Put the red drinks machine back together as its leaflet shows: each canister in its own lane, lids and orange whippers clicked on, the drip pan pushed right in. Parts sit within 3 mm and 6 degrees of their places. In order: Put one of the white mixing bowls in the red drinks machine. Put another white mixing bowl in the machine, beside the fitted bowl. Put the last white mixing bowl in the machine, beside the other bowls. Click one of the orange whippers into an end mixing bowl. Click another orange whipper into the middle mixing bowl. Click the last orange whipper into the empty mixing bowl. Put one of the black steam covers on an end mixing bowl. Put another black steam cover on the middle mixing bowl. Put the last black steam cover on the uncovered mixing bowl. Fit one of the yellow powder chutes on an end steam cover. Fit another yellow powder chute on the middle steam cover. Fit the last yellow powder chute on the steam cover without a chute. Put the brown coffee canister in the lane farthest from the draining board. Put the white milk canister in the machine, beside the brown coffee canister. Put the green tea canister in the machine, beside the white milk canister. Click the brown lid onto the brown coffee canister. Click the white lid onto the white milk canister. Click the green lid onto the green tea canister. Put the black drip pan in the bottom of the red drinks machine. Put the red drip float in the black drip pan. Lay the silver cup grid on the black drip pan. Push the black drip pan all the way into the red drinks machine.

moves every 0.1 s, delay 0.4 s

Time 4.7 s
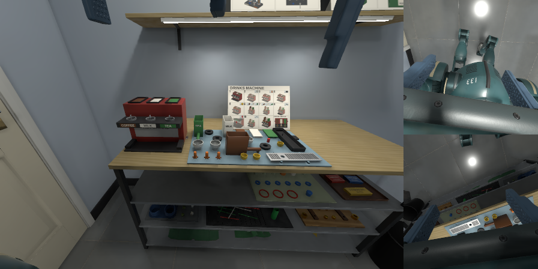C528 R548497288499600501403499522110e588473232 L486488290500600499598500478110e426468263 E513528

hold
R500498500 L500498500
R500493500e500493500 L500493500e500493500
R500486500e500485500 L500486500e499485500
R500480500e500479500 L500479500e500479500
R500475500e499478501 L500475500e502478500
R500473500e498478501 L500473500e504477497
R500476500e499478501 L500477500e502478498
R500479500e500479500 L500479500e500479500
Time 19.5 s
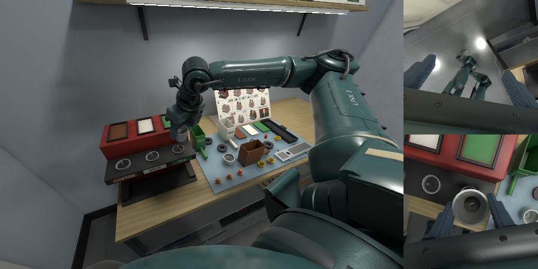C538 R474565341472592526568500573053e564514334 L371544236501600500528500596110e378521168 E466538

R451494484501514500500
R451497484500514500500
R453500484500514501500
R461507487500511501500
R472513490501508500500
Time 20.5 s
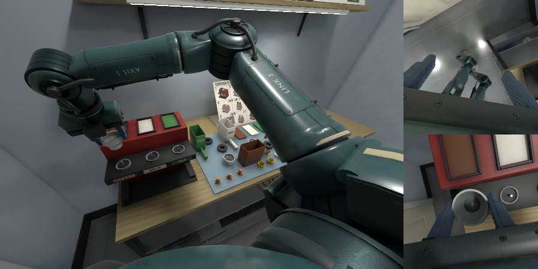C538 R430563326487593535593499537053e510505326 L371544236501600500528500596110e378521168 E466538

hold
R501509499
R502518497
R502523496e499505502
R502521497500500501500
R502517498
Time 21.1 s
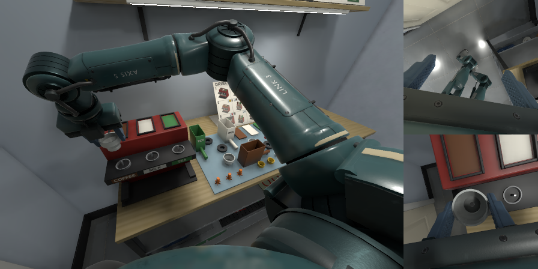C538 R430563327486593535593500537053e510506327 L371544236501600500528500596110e378521168 E466538

R501514499
R500513500
R499513499
R500512499
R500511500
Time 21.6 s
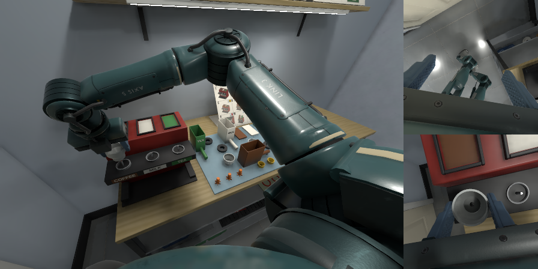C538 R431573325485593535593501537053e510509328 L371545236501600500528500596110e378521168 E466538

R500511500
R500511500
R500507500
R500503500
hold
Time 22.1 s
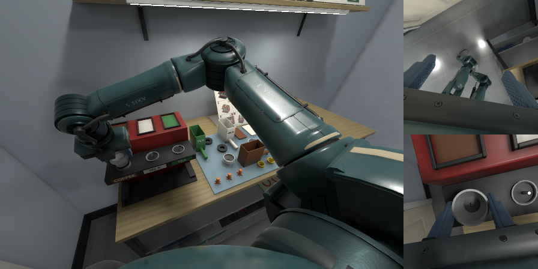C538 R431580325485593535593501537053e509512329 L371545236501600500528500596110e378521168 E466538

hold
R500501500499500500511
hold
hold
hold
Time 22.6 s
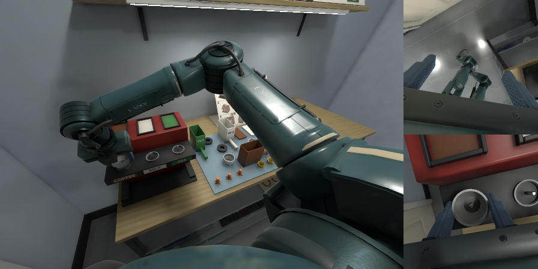C538 R431582325485593535593501537053e508513329 L371545236501600500528500596110e378521168 E466538

R500491500
R500475500
R505464501500502500500
R514464501500504500500
R528474501500507500503
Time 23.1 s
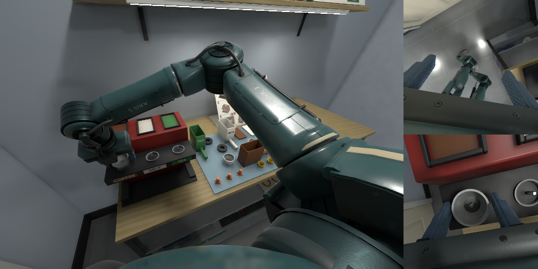C538 R431581325485593534593501537064e509513329 L371545236501600500528500596110e378521168 E466538

R544488501500512500500
R555497502500515500500e539488507
R559500503500516499500
R558502503500516499500
R558504504500516499500
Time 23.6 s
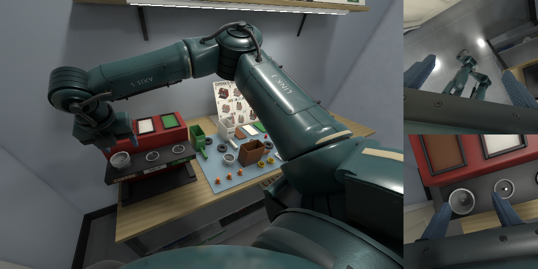C538 R442567325489593536596501527067e519505330 L371545236501600500528500596110e378521168 E466538

R557507508500516499500
R556510511500516499500
R554515515500516499500e546510502
R552518517499516499500e546513500
R550521521499516499500e543517498
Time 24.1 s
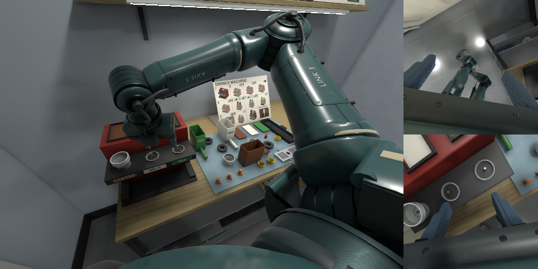C538 R473568328499593538600501499067e542503333 L371544236501600500528500596110e378521168 E466538

R547524523500515499500
R543526525500514500500
R541529527500514500500
R539529528500513499500
R539530529500513499500
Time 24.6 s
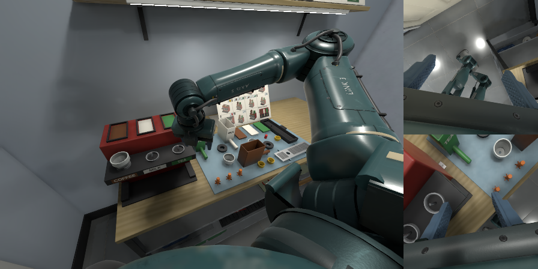C538 R500578338511593536596500471067e566511333 L371544236501600500528500596110e378521168 E466538

R537530529501513499500
R537530528501513499500e523527491
R530530523500511500500e516524493
R522531516500507500500
R511523508501503500500
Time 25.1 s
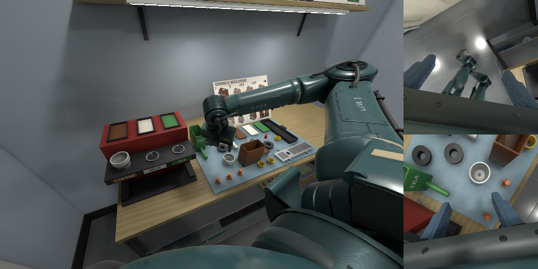C538 R520593353519593532586500448067e582524328 L371544236501600500528500596110e378521168 E466538

R504511503
hold
hold
R499510500
R500521501501500501500
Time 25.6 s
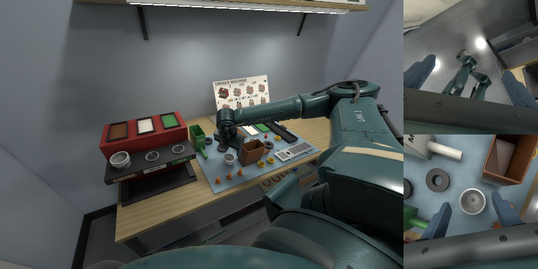C538 R530606360523593530579500439067e587532326 L371544236501600500528500596110e378521168 E466538

R500525501
R500522500e497510503
R500520499
R501519500
R500512500
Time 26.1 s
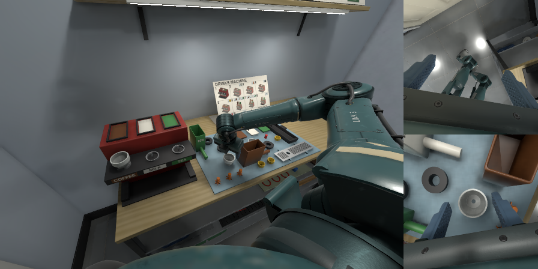C538 R530613361522593530579501438067e586533328 L371544236501600500528500596110e378521168 E466538

R500504500
hold
R500499500500500500460
R500500500500500500460
R500500500500500500460
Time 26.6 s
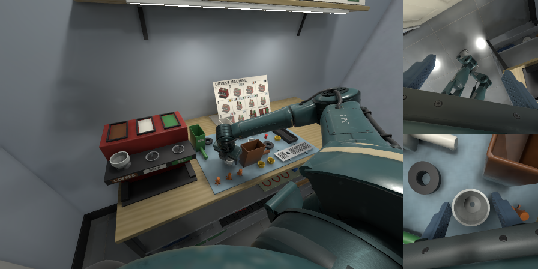C538 R530620360522593530579501438067e584536329 L371544236501600500528500596110e378521168 E466538

R500500500500500500460
R500498500500500500490
R500488500500500500490
R500477500500500500490
R499471500
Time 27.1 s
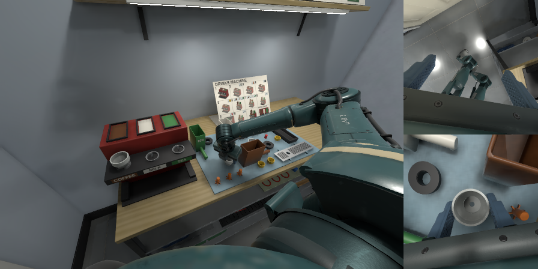C538 R530620361522593530579501438052e584536329 L371544236501600500528500596110e378521169 E466538

R500472500
R500482500
hold
hold
hold
